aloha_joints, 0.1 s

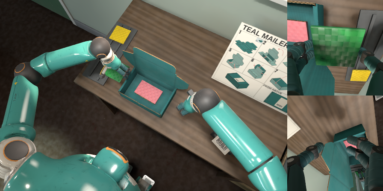R joints 104 62 -88 106 98 -65 -90, 487 -122 213, 20 18 -96, -90 42 -11, 45, tips 0 -31 145, 12 31 146, -12 30 147. L joints 61 56 -43 100 -108 97 142, 488 238 121, 9 -1 -100, -3 100 -2, 83, tips 0 53 146, 12 -47 147, -12 -48 147. Torso joints 483. Base. Camera 228 -149 1042, 22 23 -95, 51 -85 -8
[1.068, 0.974, -0.757, 1.752, -1.879, 1.697, 2.474, 0.66, 0.000, 0.053, 0.146, 0.012, -0.047, 0.147, -0.012, -0.048, 0.147, 1.823, 1.088, -1.544, 1.855, 1.707, -1.131, -1.577, 0.35, 0.000, -0.031, 0.145, 0.012, 0.031, 0.146, -0.012, 0.030, 0.147, 0.483, 0.000, 0.000, 0.000]

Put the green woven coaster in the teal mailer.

[1.119, 0.857, -0.804, 1.734, -1.919, 1.718, 2.566, 0.55, 0.000, 0.044, 0.146, 0.012, -0.040, 0.147, -0.012, -0.040, 0.147, 1.823, 1.089, -1.544, 1.855, 1.708, -1.130, -1.577, 0.35, 0.000, -0.031, 0.145, 0.012, 0.031, 0.146, -0.012, 0.030, 0.147, 0.483, 0.000, 0.000, 0.000]
